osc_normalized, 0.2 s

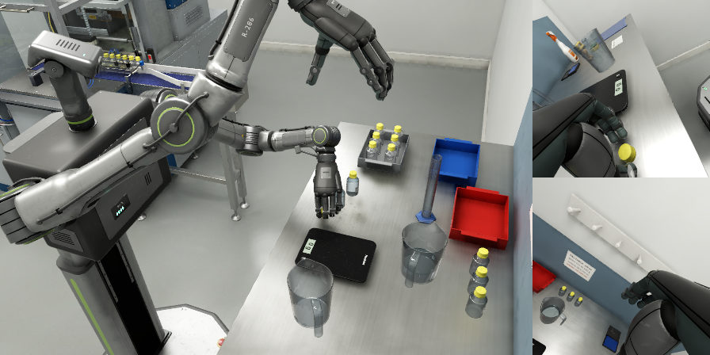R 707 68 682, 0 0 -100, 100 0 0, 114, tips 18 -13 147, 25 124 148, 5 125 149, -15 125 145, -33 123 122. L 548 400 27, 0 -1 -100, -31 95 0, 41, tips 18 -27 148, 25 -85 149, 5 -86 149, -15 -85 145, -33 -87 130. Camera 896 -684 1073, -35 70 -62, 92 39 -8

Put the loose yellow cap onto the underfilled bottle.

[0.000, 0.000, 0.000, 0.000, 0.000, 0.000, -1.00, 0.000, 0.000, 0.000, 0.000, 0.000, 0.000, 0.000, 0.000, 0.000, 0.000, 0.000, 0.000, 0.000, 0.000, 0.000, 0.000, -0.001, -0.020, 0.000, 0.000, 0.000, 0.34, 0.000, 0.000, 0.000, 0.000, 0.010, 0.000, 0.000, 0.000, 0.000, 0.000, 0.000, 0.000, 0.000, 0.000, 0.000]
